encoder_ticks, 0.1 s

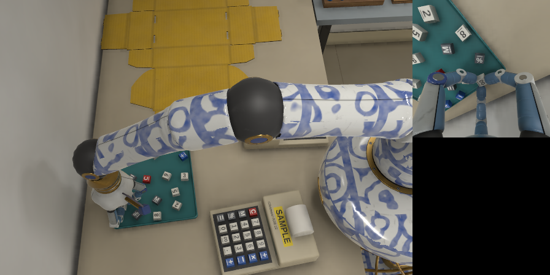R joints -7 68 -11 59 12 54 -28, 668 16 32, 1 0 -100, 92 40 0, 17, tips 0 -17 132, 13 8 132, -14 8 133. Torso joints 592. Base. Camera 446 358 974, 2 -48 -88, -100 4 -4
1972,2822,1926,2718,2188,2659,1726,17,0,-17,132,13,8,132,-14,8,133,592,0,0,2048

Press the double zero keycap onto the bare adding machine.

1965,2730,1896,2846,2215,2631,1743,2,0,-13,130,9,5,129,-9,4,129,592,0,0,2048
